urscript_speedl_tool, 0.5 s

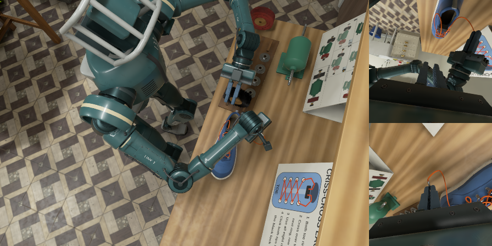R 186 1117 338, 28 95 14, -71 30 -64, 3. L 70 975 416, -30 58 -76, 93 -1 -38, 14. Base. Camera 1252, -9 94 32, 100 10 0

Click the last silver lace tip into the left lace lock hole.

speedl(in_tool([-0.002, 0.023, -0.155, 0.76, -0.01, -1.37]), a=5) # right
rq_move(254) # right
speedl(in_tool([-0.013, 0.022, 0.003, 0.01, -0.13, 0.01]), a=5) # left
rq_move(222) # left
set_base([0.000, 0.000, 0.000])
